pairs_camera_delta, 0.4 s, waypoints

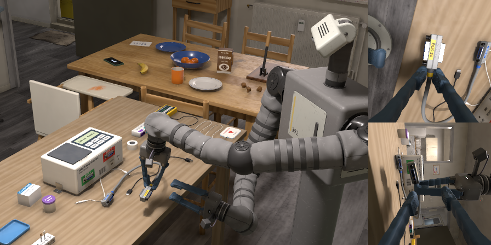R -29 233 1678, -88 -35 31, 9 -78 -62, 47. L -116 219 1737, -13 85 51, -93 -28 23, 12. Camera 1871, 3 -89 -45

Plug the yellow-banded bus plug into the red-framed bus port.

R: position x=-42 y=-7 z=+8 rotation rx=+2.4 ry=+7.6 rz=+0.7 | L: position x=+0 y=-34 z=-6 rotation rx=+5.6 ry=-12.4 rz=-8.6 grip=-12
